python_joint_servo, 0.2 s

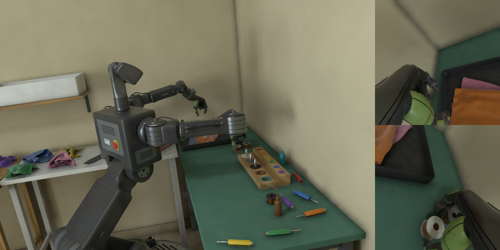R joints 90 44 -100 94 -115 50 -140, 578 -171 29, 1 -2 -100, 94 35 0, 58, tips 15 11 124, 23 83 125, 6 83 126, -10 40 66, -22 39 60. L joints 91 33 -80 68 -109 64 -152, 675 190 148, 3 -4 -100, -99 16 -4, 25, tips 15 -19 124, 15 -75 125, 6 -43 74, -10 -40 66, -21 -39 60. Torso joints 281. Base. Camera -655 -1244 663, 62 73 -29, 74 -67 -12
right.servo_j([1.574, 0.773, -1.747, 1.649, -2.009, 0.868, -2.439])
right.gripper.move(0.058)
right.move_thumb(0.015, 0.011, 0.124)
right.move_index(0.023, 0.083, 0.125)
right.move_middle(0.006, 0.083, 0.126)
right.move_ring(-0.010, 0.040, 0.066)
right.move_little(-0.022, 0.039, 0.060)
left.servo_j([1.588, 0.579, -1.389, 1.186, -1.910, 1.121, -2.647])
left.gripper.move(0.025)
left.move_thumb(0.015, -0.019, 0.124)
left.move_index(0.015, -0.075, 0.125)
left.move_middle(0.006, -0.043, 0.074)
left.move_ring(-0.010, -0.040, 0.066)
left.move_little(-0.021, -0.039, 0.060)
torso.move(0.281)
base.move(0.000, 0.000, 0.000)

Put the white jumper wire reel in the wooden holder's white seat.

right.servo_j([1.561, 0.773, -1.750, 1.648, -2.024, 0.858, -2.431])
right.gripper.move(0.057)
right.move_thumb(0.015, 0.010, 0.124)
right.move_middle(0.006, 0.083, 0.125)
right.move_little(-0.021, 0.039, 0.060)
left.move_index(0.016, -0.075, 0.125)
